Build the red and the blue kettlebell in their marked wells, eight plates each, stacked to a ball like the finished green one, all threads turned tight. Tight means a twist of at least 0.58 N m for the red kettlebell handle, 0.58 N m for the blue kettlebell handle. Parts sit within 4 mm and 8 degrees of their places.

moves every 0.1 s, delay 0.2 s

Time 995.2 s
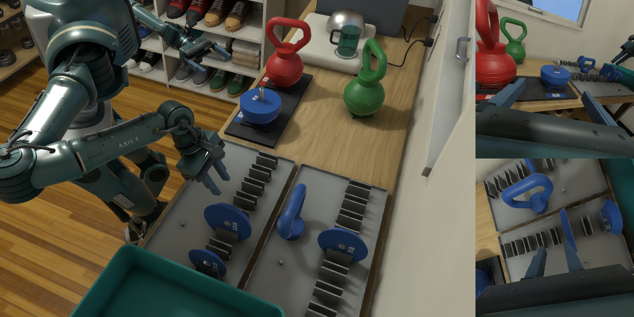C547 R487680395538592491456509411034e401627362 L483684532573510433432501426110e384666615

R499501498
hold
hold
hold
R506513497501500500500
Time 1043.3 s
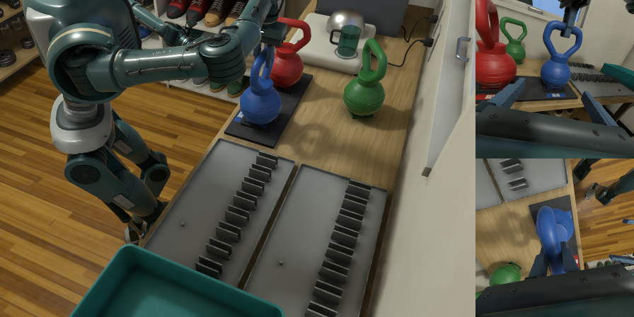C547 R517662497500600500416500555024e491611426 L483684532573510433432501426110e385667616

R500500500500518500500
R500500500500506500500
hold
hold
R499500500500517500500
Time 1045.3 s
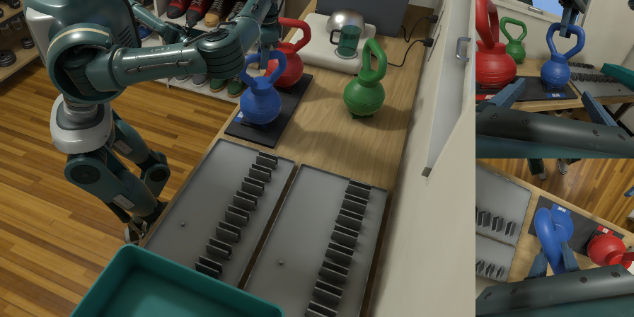C547 R516662497500600500481500598027e491609426 L483684531573510433432501426110e385666616

R500500500500504500521 L497497505
R500498500 L495493511
R500490500 L493492514
R500480500 L493492514
R497468500 L493492513
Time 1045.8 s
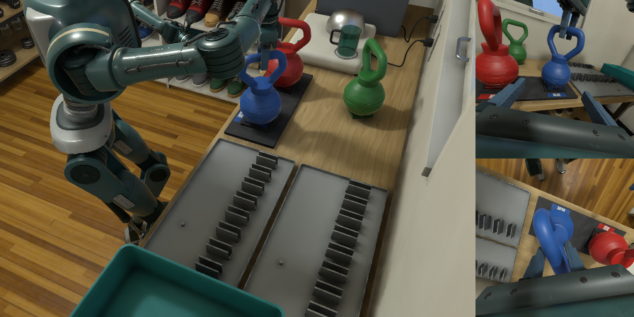C547 R517660497500600500484500599046e490608426 L481681535573510433432501426110e382663618

R492462499e494479500 L493492513
R477465495 L493492513
R462473490 L493492513
R454477487 L494492513
R453478487 L494492513
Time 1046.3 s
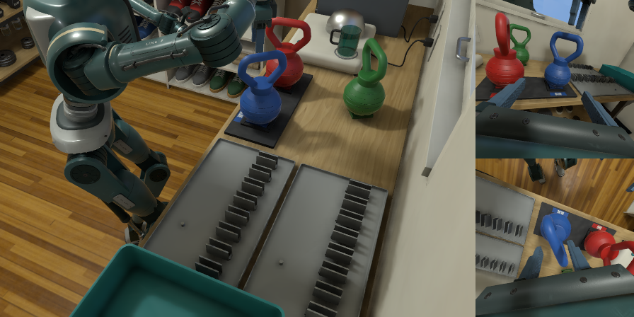C547 R508644495500600500484500599048e487599423 L477677543573510433432501426110e375656620

R453478488e488484484 L494492514
R456479489 L494493513
R472486493 L496495508
R490495497
hold
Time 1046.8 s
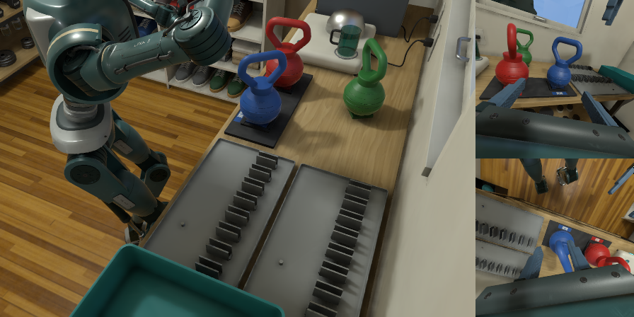C547 R486633489501600500485500599048e482593416 L474673549573510433432501426110e370650621

R500501500
hold
hold
hold
hold
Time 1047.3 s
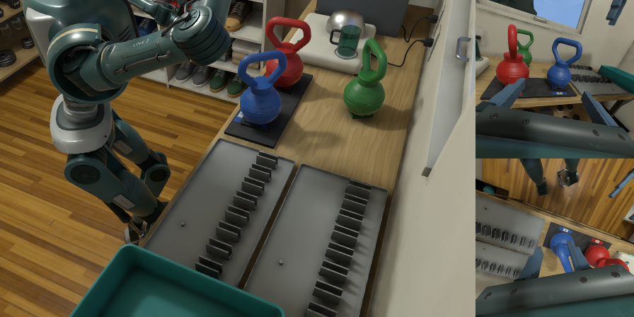C547 R485633489500600500485500599048e482593415 L474673549573510433432501426110e370650621

hold
hold
hold
hold
hold
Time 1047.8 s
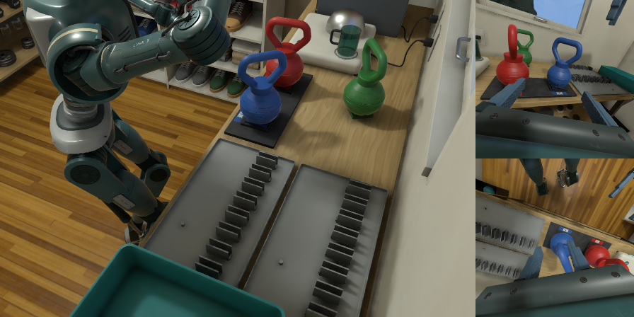C547 R486633489500600500485500599048e482593415 L474673549573510433432501426110e370650621

hold
hold
hold
hold
hold
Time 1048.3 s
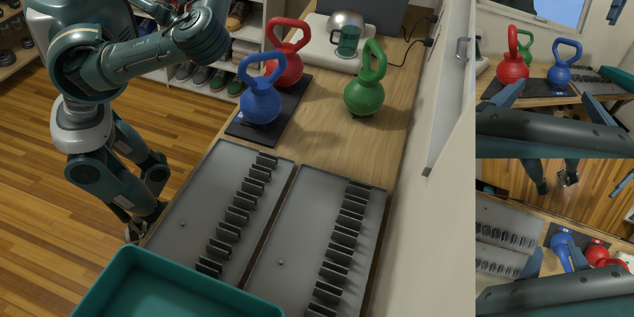C547 R486633489500600500485500599048e482593415 L474673549573510433432501426110e370650621

done
